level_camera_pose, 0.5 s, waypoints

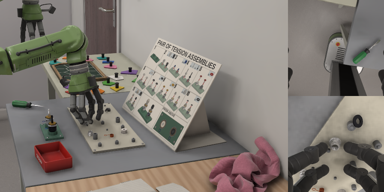R -164 556 1394, 20 97 -13, 54 0 84, 21, tips 18 -18 147, 18 19 146, -18 19 146, -18 -19 146. L -401 386 1689, -1 100 0, 48 0 -88, 126, tips 18 74 147, 18 -74 147, -18 -74 147, -18 74 147. Base. Camera 587, 1 32 95, 100 -2 0
R459639599520597487554500584021t500500500i500500500m500500500r500500500 L400597672499600500548500412126t500500500i500500500m500500500r500500500 B500500500

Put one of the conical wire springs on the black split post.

R459639598520597487554500584010t500506500i500495500m500495500r500505500
